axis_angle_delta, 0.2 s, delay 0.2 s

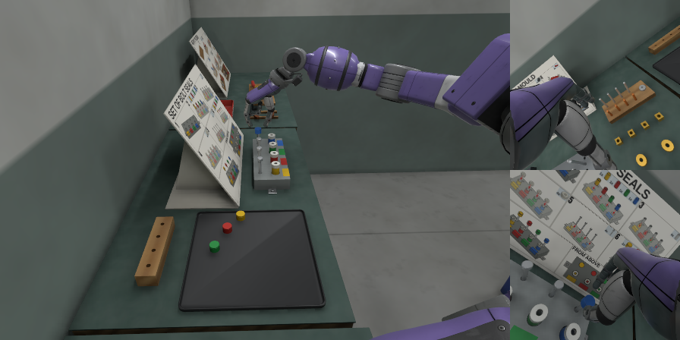R 518 -588 109, 3 0 -100, 100 2 3, 19, tips 15 23 124, 15 71 125, 7 43 69, -10 41 60. L 430 238 232, 0 0 -100, -100 0 0, 96, tips 15 12 123, 21 -106 124, 4 -106 125, -13 -107 122. Base. Camera 528 326 516, 0 -84 -54, -100 1 -1

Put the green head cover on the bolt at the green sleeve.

right position: 0.2 8.9 1.3; rotation: 0.05 0.50 0.86 0.9; gripper: 2.0; thumb: 0.0 -0.1 0.0; index: 0.0 0.0 0.0; middle: -0.1 0.0 0.4; ring: 0.0 -0.1 0.5
left position: 0.0 0.0 0.0
base: 0.0 0.0 0.0
